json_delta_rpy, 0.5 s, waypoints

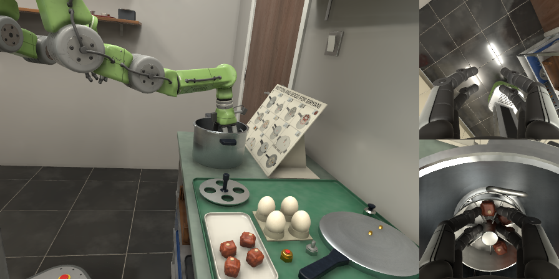R 619 -266 54, 14 -6 -99, -37 -93 0, 26, tips 18 -20 147, 18 22 146, -18 20 146, -18 -20 146. L 465 436 193, 19 7 -98, 33 -94 0, 40, tips 18 28 147, 18 -28 146, -18 -28 146, -18 28 146. Base. Camera -147 -869 409, 70 63 -33, 69 -72 10

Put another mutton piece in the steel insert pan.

{"right": {"position": {"x": -10.3, "y": -7.7, "z": 105.0}, "rotation": {"roll": 0.2, "pitch": 0.3, "yaw": -6.0}, "grip": 0.23, "thumb": {"thumb_x": 0.0, "thumb_y": -1.7, "thumb_z": 0.0}, "index": {"index_x": 0.0, "index_y": 1.2, "index_z": 0.0}, "middle": {"middle_x": 0.0, "middle_y": 1.9, "middle_z": 0.3}, "ring": {"ring_x": 0.0, "ring_y": -2.2, "ring_z": 0.0}}, "left": {"position": {"x": -0.2, "y": 0.1, "z": 0.0}, "rotation": {"roll": 0.1, "pitch": 0.0, "yaw": 0.0}, "thumb": {"thumb_x": 0.0, "thumb_y": 0.2, "thumb_z": 0.0}, "index": {"index_x": 0.0, "index_y": -0.3, "index_z": 0.1}, "middle": {"middle_x": 0.0, "middle_y": -0.3, "middle_z": 0.1}, "ring": {"ring_x": 0.0, "ring_y": 0.3, "ring_z": 0.1}}}
